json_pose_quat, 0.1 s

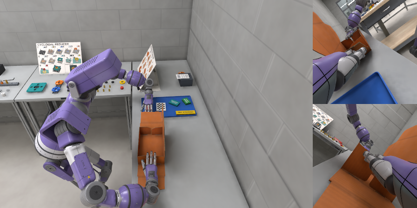R 438 -158 -4, 1 60 -80, 0 80 60, 30, tips 56 104 74, 27 144 96, 4 153 102, -17 145 97. L 412 339 27, 1 -24 -97, -3 97 -24, 29, tips 55 -104 74, 27 -143 97, 4 -153 102, -17 -142 101. Base. Camera 465 -899 1093, 1 78 -62, 100 -1 0
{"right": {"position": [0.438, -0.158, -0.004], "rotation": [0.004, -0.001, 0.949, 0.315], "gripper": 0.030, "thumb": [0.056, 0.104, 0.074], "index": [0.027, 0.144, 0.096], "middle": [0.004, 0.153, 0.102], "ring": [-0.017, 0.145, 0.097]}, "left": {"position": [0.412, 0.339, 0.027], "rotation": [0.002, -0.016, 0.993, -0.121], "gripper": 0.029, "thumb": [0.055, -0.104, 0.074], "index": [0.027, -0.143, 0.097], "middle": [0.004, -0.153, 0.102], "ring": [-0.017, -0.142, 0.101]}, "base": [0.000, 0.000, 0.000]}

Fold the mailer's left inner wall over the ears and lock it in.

{"right": {"position": [0.435, -0.161, -0.018], "rotation": [-0.002, -0.001, 0.956, 0.292], "gripper": 0.015, "index": [0.036, 0.130, 0.109], "ring": [-0.025, 0.134, 0.108]}, "left": {"position": [0.436, 0.321, 0.046], "rotation": [-0.001, -0.006, 0.990, -0.144], "thumb": [0.055, -0.104, 0.075], "index": [0.027, -0.143, 0.098], "ring": [-0.018, -0.145, 0.097]}}
